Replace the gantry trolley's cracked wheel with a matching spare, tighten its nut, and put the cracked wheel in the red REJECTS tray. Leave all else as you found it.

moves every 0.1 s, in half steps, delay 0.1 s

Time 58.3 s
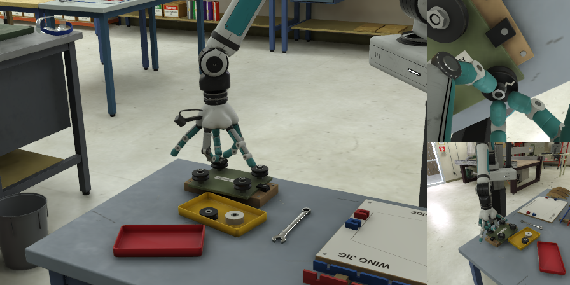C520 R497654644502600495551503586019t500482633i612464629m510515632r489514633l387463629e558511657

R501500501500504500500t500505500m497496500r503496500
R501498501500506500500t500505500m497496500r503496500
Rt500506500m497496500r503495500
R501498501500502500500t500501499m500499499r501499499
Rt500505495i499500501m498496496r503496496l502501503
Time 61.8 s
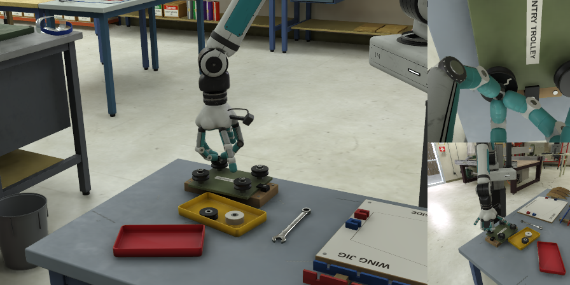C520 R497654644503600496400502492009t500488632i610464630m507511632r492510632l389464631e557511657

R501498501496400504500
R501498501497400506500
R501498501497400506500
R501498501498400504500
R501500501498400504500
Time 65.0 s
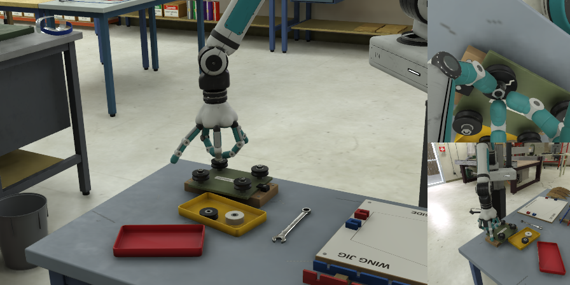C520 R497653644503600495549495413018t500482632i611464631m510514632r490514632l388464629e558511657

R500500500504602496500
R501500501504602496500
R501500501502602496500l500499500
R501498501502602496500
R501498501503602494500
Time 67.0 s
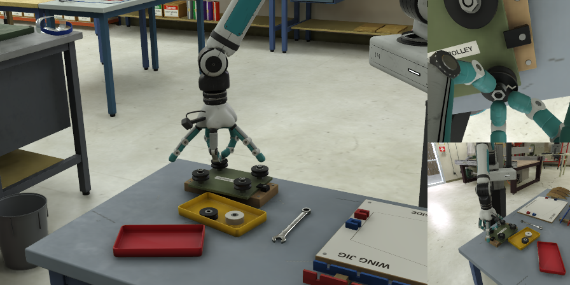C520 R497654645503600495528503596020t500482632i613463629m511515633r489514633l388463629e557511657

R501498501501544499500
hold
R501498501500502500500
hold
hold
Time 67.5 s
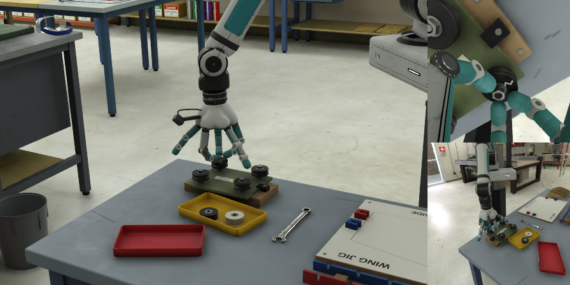C520 R496654644503600495560502580020t500482632i613463629m511515633r489514633l388463629e557511657

R503498503500508500500t500501500m499499500r501499500
R503498503500516500500t500504500m497496500r503496500
R501498501500514500500t500505500
Rm497496500r503496500
R501498501500502500500t500505501m497496500r503496500
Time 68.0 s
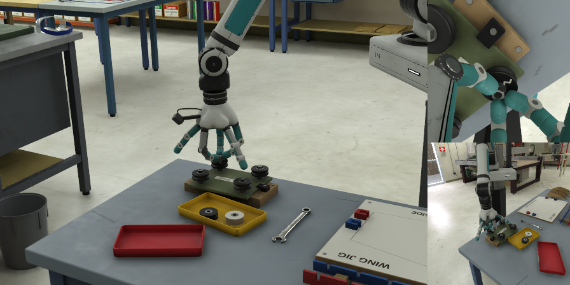C520 R497654645503600495567502574012t500486632i613463629m508511633r492511633l388463629e558511657

R501498501500502500500t500500501m500499499r501499499
R501498501500502500500t500503497i499501502m498497496r503497496l502501502
R501500501500502500500t500507493i497501503m496494494r505494494l505502504
Rt500509492i494502505m494493493r506492493l506502505
Ri494502505r505493494l506502505
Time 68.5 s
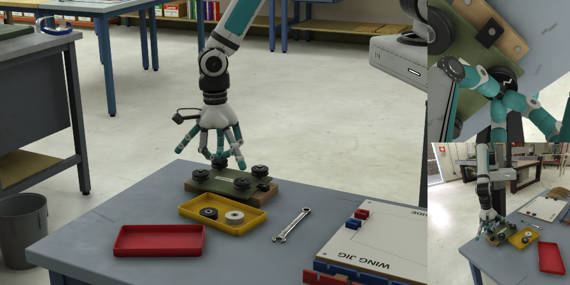C520 R497654645503600495568501573009t500488631i611464631m507510632r493510632l391464632e558511657

Ri494502505l506502505
Ri494502505l506502505
Ri503499497l497499497
Ri503499497l496499497
hold
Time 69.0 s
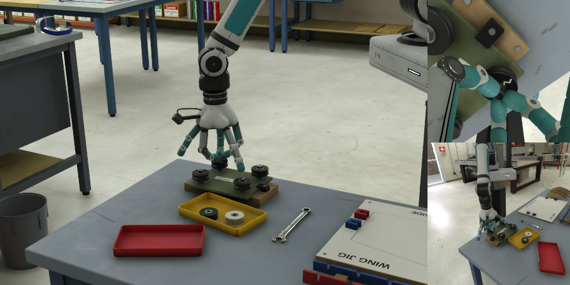C520 R497654645503600496568501573008t500488631i606466635m507510632r493510632l396466636e558511657

Ri504499496l496499496
Ri504498496
Ri504499496l496499496
hold
hold
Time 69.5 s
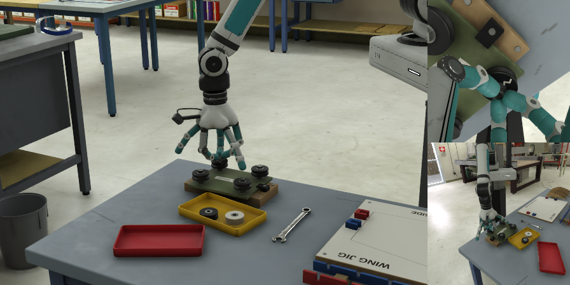C520 R497654645503600496568501573008t500488631i611464630m507510632r493510632l390464630e558511657

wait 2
R501498501499472501500
R501498501497442503500
R501498501498420504500
R503498500498406504500
R503498500498402504500
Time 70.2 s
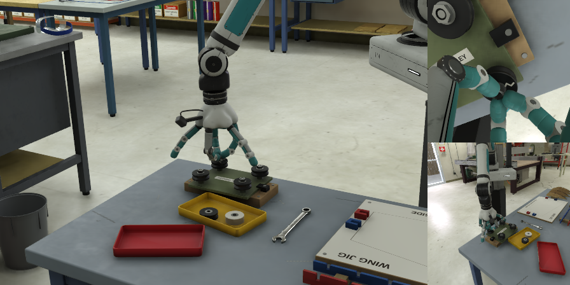C520 R497654645503600496535503594008t500488632i611464630m507510632r493510632l389464630e558511657

R503498500496400504500
R503498500496400504500
R504498502497400506500
R504498502498400504500
R504500502497400503500
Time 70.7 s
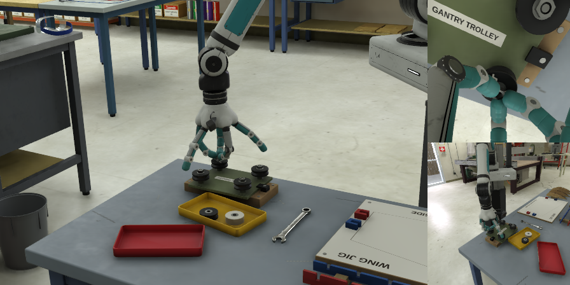C520 R496654645502600495443505582008t500488631i611464630m507510632r493510632l389464630e558511657

R504500502496400504500
R504500502497400506500
R504500502498400504500
R504500502498400504500
R503500503497400503500
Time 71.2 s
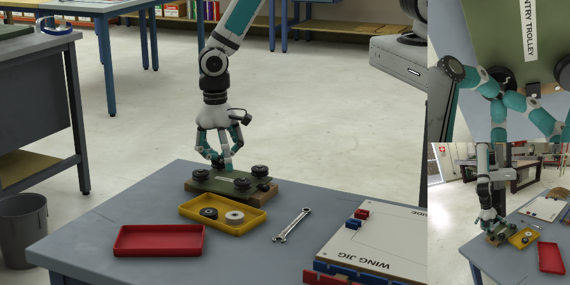C520 R496654644502600496400502500008t500488631i611464630m507510632r493510632l389464630e558511657

R503500503497400503500
R503500503497400506500
R503500503497400506500
R503500503497402503500
R503500503497400503500
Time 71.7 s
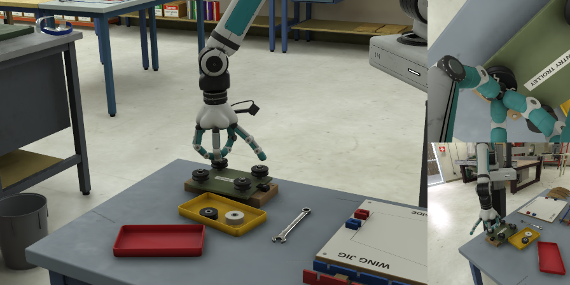C520 R497654644502600496443498418009t500488631i611464630m507510632r493510632l389464630e558511657

R503500503497400506500
R503500503497400506500
R503500503497400506500
R501500501496400504500
R501500501497400503500
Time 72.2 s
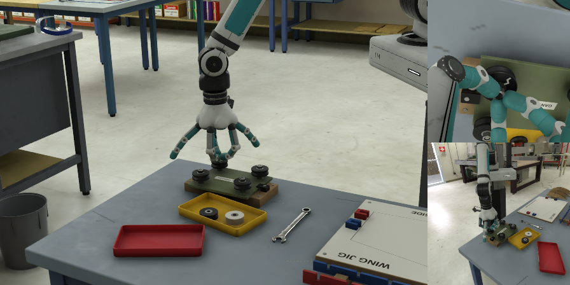C520 R497654644502600496535495407009t500488631i611464630m507510632r493510632l389464630e558511657

R501500501498402504500
R501500501497414506500
R501498501496428504500
R503496503497444503500
R501494501500460503500
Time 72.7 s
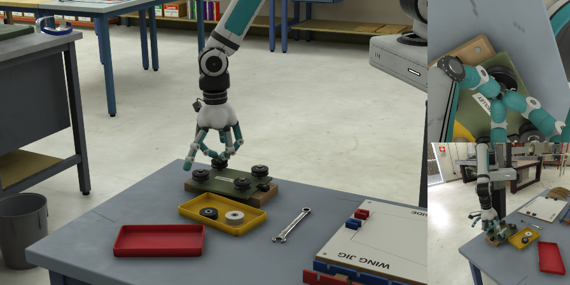C520 R497654644503600495594496466008t500488631i611464630m507510632r493510632l389464630e558511657

R501494501500474503500
R501492501499484501500
R501494501500492500500
hold
hold
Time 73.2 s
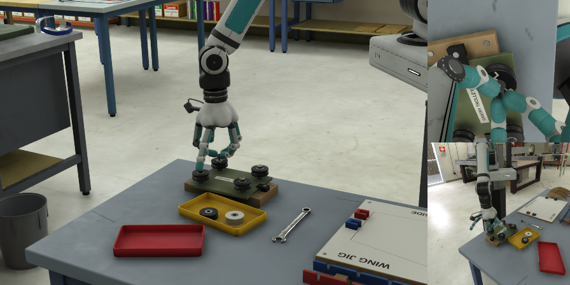C520 R497653645503600496599497489008t500488631i611464630m507510632r492510632l389464630e558510657

hold
R501496501500498500500
R501492501
R500486503499498501500
R501484501499496501500
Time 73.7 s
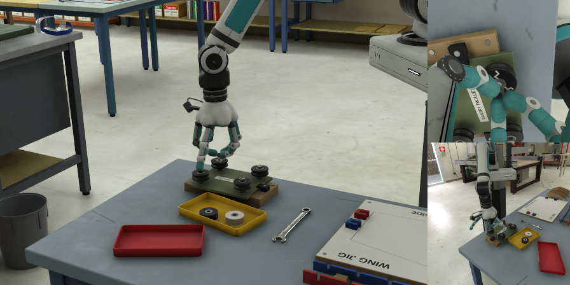C520 R497652644503600496600497491008t500488631i611464630m507510632r492510632l389464630e558510657

R501490501
R501496501
hold
hold
R509498497501526499500
R517498492503554497500
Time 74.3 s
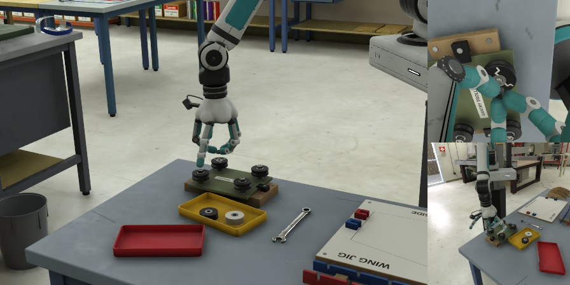C520 R497650645502600495600497492008t500488631i611464630m507510632r492510632l389464630e559509657

R521498491503570497500
R520496492504582499500
R517496492504588499500
R517498492503588500500
R517498492503588500500
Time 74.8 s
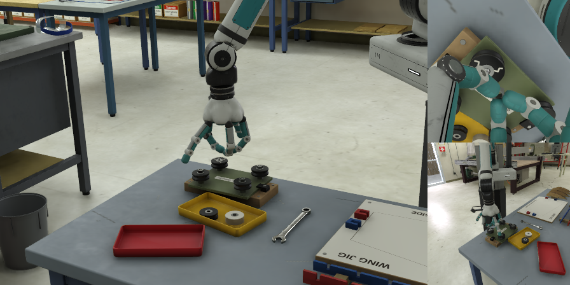C520 R501650642502600497572497431008t500488631i611464630m507510632r492510632l389464630e561506655

R519496493501588499500
R516496493501588499500
R517498492503588500500
R520500492503586500500
R521502491501582499500
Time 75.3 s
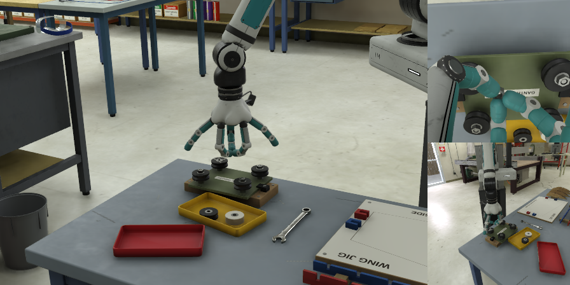C520 R505650639500600499495499400008t500488631i611464630m507510632r492510632l389464630e564504653

R517516492500562500500
R511534495501538501500
R507544499500518500500
R503544500
R503532503
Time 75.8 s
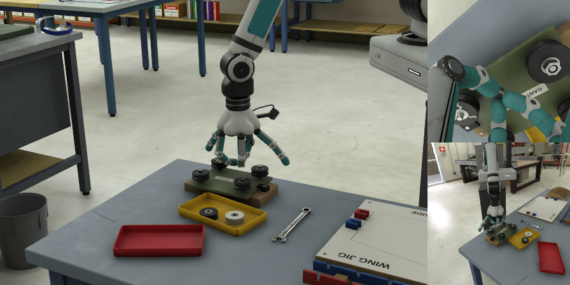C520 R509657637500600500448500415008t500488631i611464630m507510632r492510632l389464630e562507650

R503516503
R501506501
R501500501
hold
hold
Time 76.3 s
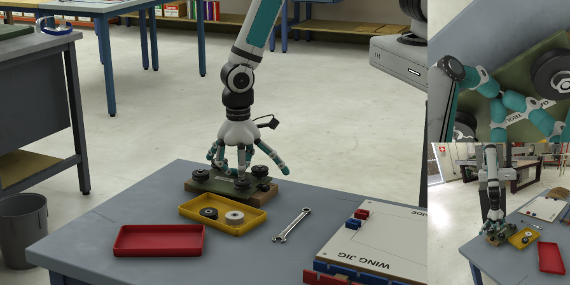C520 R509662637500600500448500414008t500488631i611464630m507510632r492510632l389464630e559511650

Rt500506496m496495496r504495496
Rt500502499i501500500m499498499r501498499
Rt500499500i500499500m500501500r500501500
Ri499500500
Rt500499499m501501499r500501499
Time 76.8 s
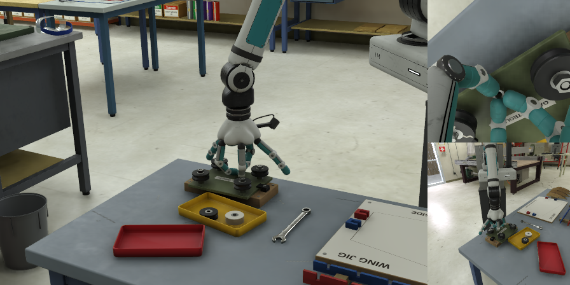C520 R509662637500600500448500414010t500487632i611464630m508511632r492511633l389464630e559511650

Rt500499499r499501499
Rt500497500m502503500r498503500
Rt500493500i503499499m504506500r496506500
Rt500490501i504499498m506508501r494508501l499500500
Rt500488501m507509501r493509500l500500501
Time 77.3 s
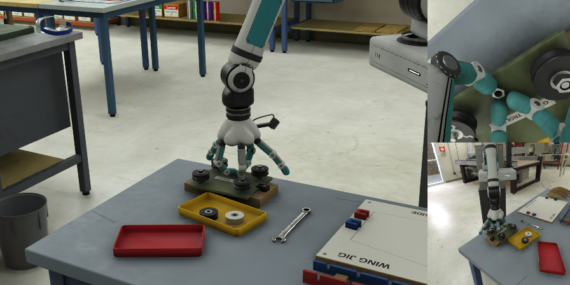C520 R509662637500600500448500414021t500481631i611464630m511515632r489515632l389464630e559511650

Rt500488502m507510501r493509501l499500500
Rt500489505m507510504r493510504
Rt500489509m507510508r493510508
Rt500493507r495507507
Rm505507507r495507507
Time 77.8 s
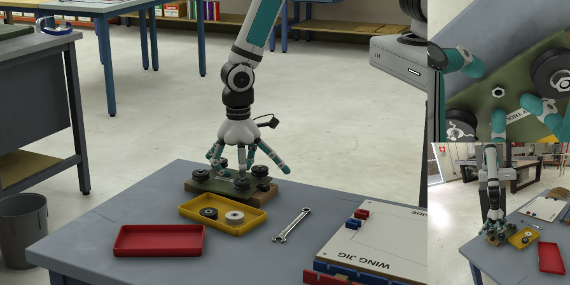C520 R509661637500600500448499414053t500463639i612464629m519527636r481527636l387464629e559510650

Rm505507506r495507506
Rt500498501m506507506r494508506
Rt500500499m506508505
Rm506509505r493509505
Rm507509505r493509505
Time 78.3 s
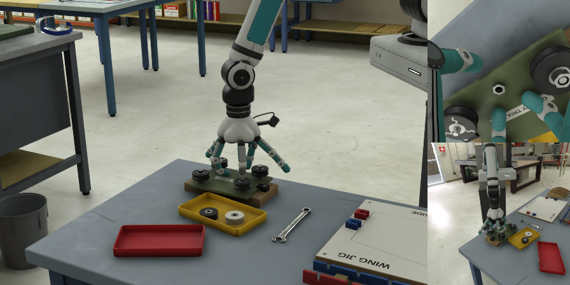C520 R509660637499600499448499414057t500461641i612464629m521528640r479528640l387464629e560510650

Rm507510505r493510505
Rr493510504
Rt500500501m507510504r493510504
R503506500m507510504r493510504
R503498500m506510504r493509504
R503480500
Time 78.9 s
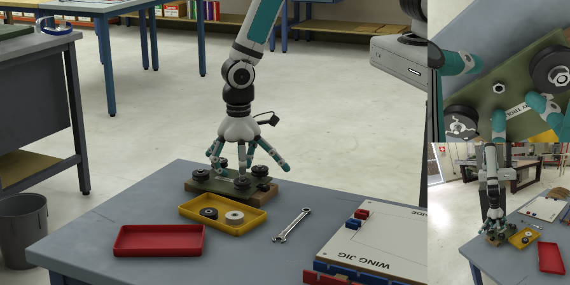C520 R509659637499600499448498415065t500461641i612464629m524533642r476534642l387464629e560509651

R500458503m503505501
R487440510m497496498r503496498
R474436519m495493497r505493497
R457460527r505493497
R447486531m498496498
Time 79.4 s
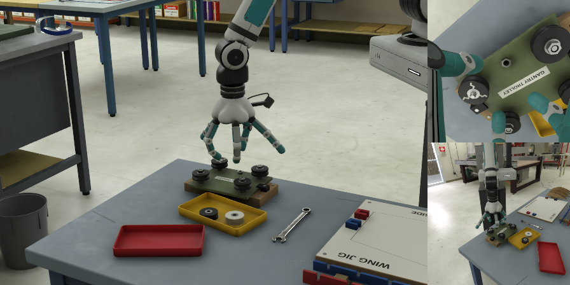C520 R505647640500600500448499414066t500461641i612464629m524534642r475534642l387464629e565503653

R458500526m499498499
R475500518
R491498508
hold
hold
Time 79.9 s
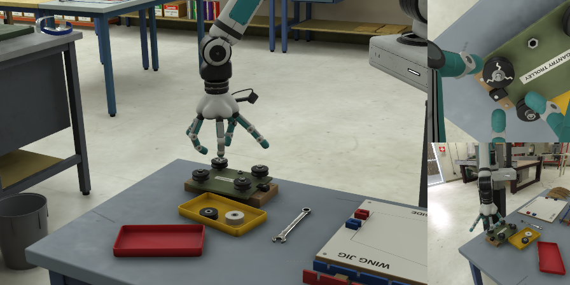C520 R497647645500600500448500414062t500461641i612464629m523532641r477532641l387464629e562506656

hold
Rt500504503i501499498m498497501r502497501l497499497
hold
Rt500504503i500500499m498497501r502497501
Rt500502503i499501501m498497501r502497501l498499497
Rm498497501r502497501l498499497
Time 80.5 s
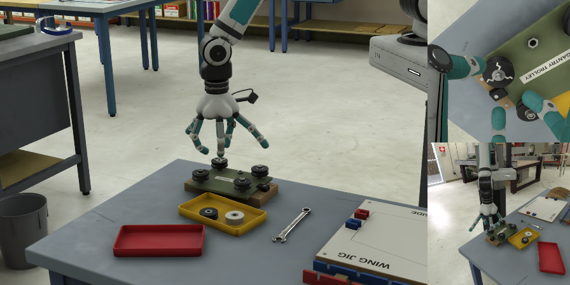C520 R497647645500600500448500414055t500465645i611464629m521529642r479529642l385463627e562506656

Rt500500501m498497501r502497501l499499499
Rm498497501r502497501l502501502
Rm499498501r501499501l502501502
Rm500500501r500500501l501500500
Rm501501502r499501502l501500500
Rr499501502l502501501
Rm501501502r499502502l501500501
R501500501m501502501
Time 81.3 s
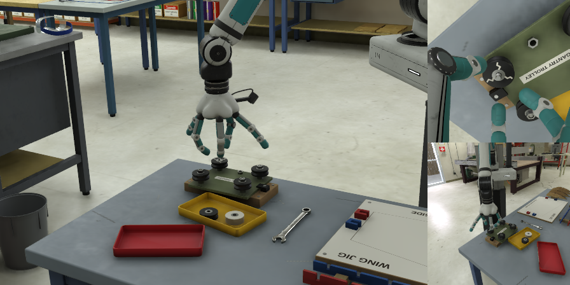C520 R497647645500600500448500414051t500466646i612464629m520527645r480527646l389464630e562506656

R500506503
R500514503
R501526501
R501534501
R501528501
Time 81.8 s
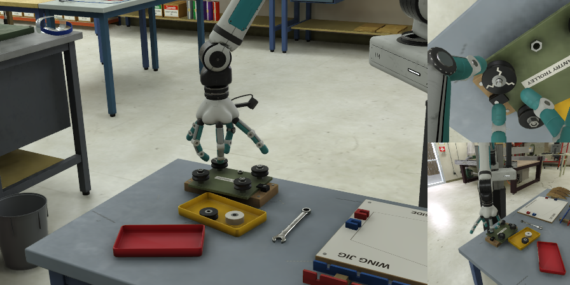C520 R497651645500600500448500414053t500466646i612464629m520528646r480528647l388463629e560508656

R501518501
R501506501
hold
hold
Rt500507501m498497501r502497501
R501500501
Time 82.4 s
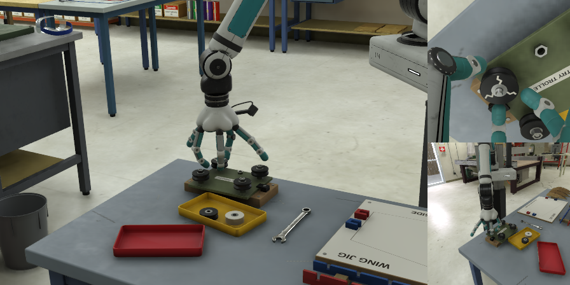C520 R496655645500600500448500414053t500466646i612464629m520528646r480528647l388463629e558511655

Rt500506500m498497501r502497501
Rm498497501r503496500
Rt500502499m497496500r503495499
Rt500503499m497495499r504495499
Rt500504499m496495499r503495499
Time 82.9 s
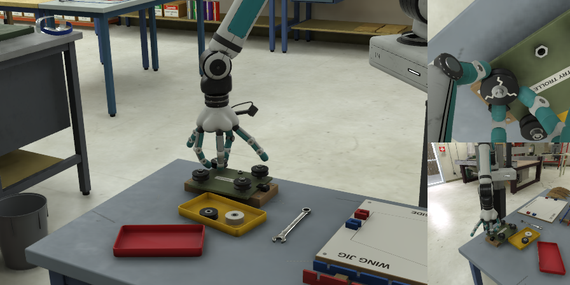C520 R496655645500600500448500414041t500473647i612464629m517524648r483523648l388463629e558511655

Rt500505498m496495498r504495498
Rt500506498m495494498r505494497
Rm494494497r506493497
Rt500507497
Rt500508497m494494497r506494497
R501496501t500509496
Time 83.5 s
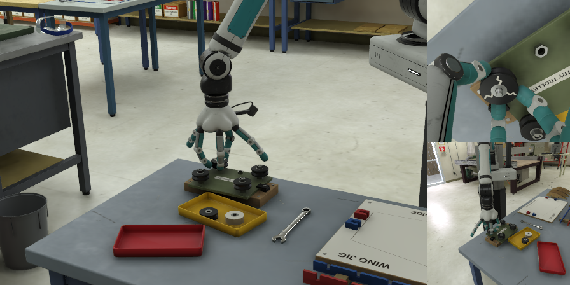C520 R496655645500600500448500414038t500473647i612464629m516522648r484521648l388463629e558511655

R501488501
R501476501
R501466501
R500458497
R496454476500492500500
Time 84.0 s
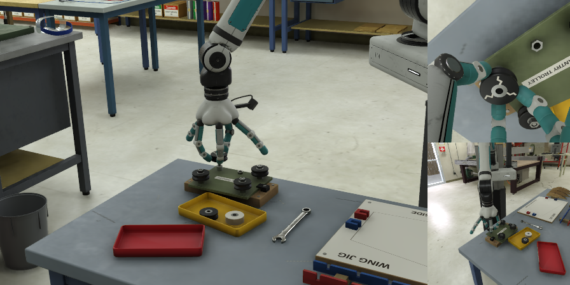C520 R496650644500600500448500414038t500473647i612464629m516522648r484521648l388463629e560508656

R489456450500478500500
R478472422500456503500
R472488403498436504500
R475498400498426504500
R476500407498424504500
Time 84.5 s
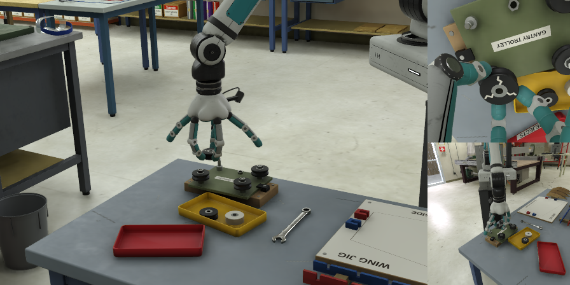C520 R491642625498600499485499401038t500473647i612464629m516522648r484521648l388463629e562507648

R477498414498424507500
R477496417498422507500
R478496419500422506500
R478498419501424507500
R478498419501424507500
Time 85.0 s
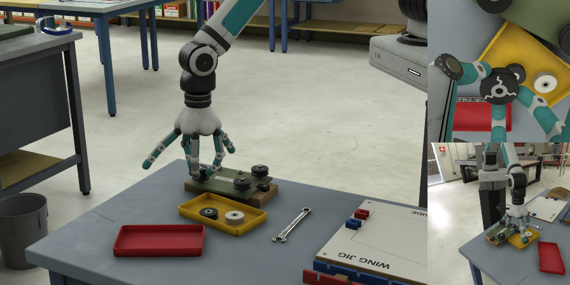C520 R484642600495600497557500418038t500473647i612464629m516522648r484521648l388463629e560516637

R477498417501422507500
R476498410503422509500
R474500406503424509500
R474508406503434509500
R476520410501446507500
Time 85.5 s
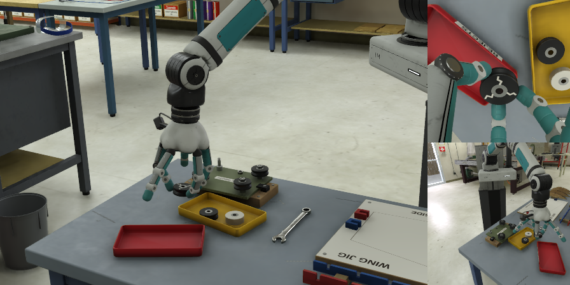C520 R476643575491599495597507477038t500473647i612464629m516522648r484521648l388463629e559529626

R485538437501468504500
R492556471500490503500
R499550493
R501532501
R500514503
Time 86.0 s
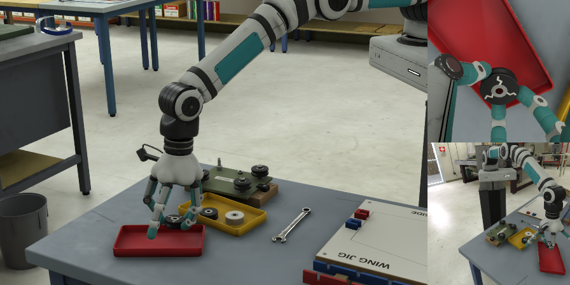C520 R473655563490599494599510497038t500473647i612464629m516522648r484521648l388463629e557549618

hold
hold
R503496503
hold
hold
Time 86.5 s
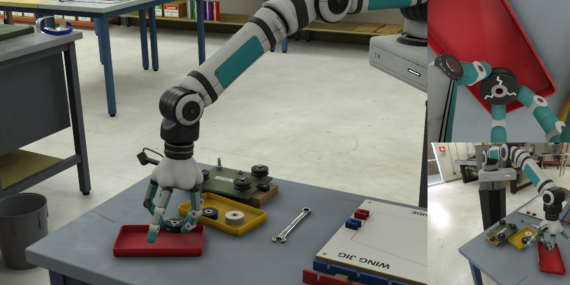C520 R473656563489599494599510497038t500473647i612464629m516522648r484521648l388463629e557551618

R501502501
R501510501
R503522503
R503528503499498499500
R503524503
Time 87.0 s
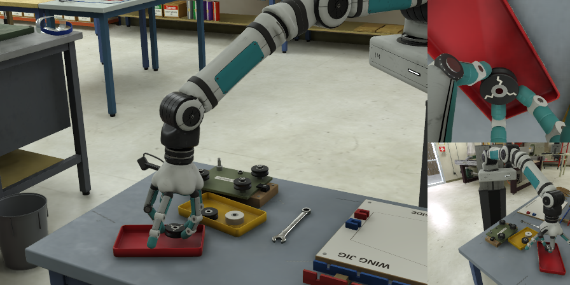C520 R473660563490599494599510497038t500473647i612464629m516522648r484521648l388463629e557554618

R500514503500500500500
R503506503
hold
hold
hold
Rt500494499m502503500r498503500
